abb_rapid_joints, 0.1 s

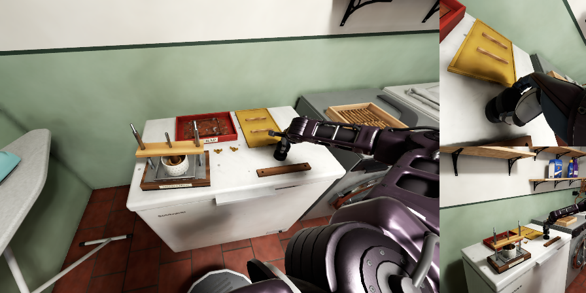R joints 104 93 -127 104 44 -57 82, 396 -517 68, 0 0 -100, 64 -77 0, 46, tips 13 12 105, 19 71 106, 3 71 106, -11 64 102, -23 65 92. Torso joints 700. Base. Head -30 46. Camera 120 -45 572, 59 -34 -73, -50 -86 0
MoveAbsJ [104.4,92.5,-126.9,103.6,43.7,-56.8,81.9], vmax, fine, tool0;
g_MoveTo 46.2;
Set_thumb [13.1,11.9,104.6];
Set_index [19.0,70.5,105.6];
Set_middle [3.2,70.8,105.5];
Set_ring [-10.9,63.7,102.2];
Set_little [-23.3,64.6,91.7];
Set_torso [700.1];
Set_base [0.0,0.0,0.0];
Set_head [-30.2,46.5];

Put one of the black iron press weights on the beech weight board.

MoveAbsJ [104.7,92.9,-126.3,103.8,44.1,-57.4,81.1], vmax, fine, tool0;
g_MoveTo 31.2;
Set_thumb [15.1,46.9,93.6];
Set_index [17.0,48.5,101.6];
Set_middle [4.1,54.8,101.5];
Set_ring [-10.5,59.5,101.5];
Set_little [-23.4,64.4,91.7];
Set_base [-0.2,0.0,0.0];
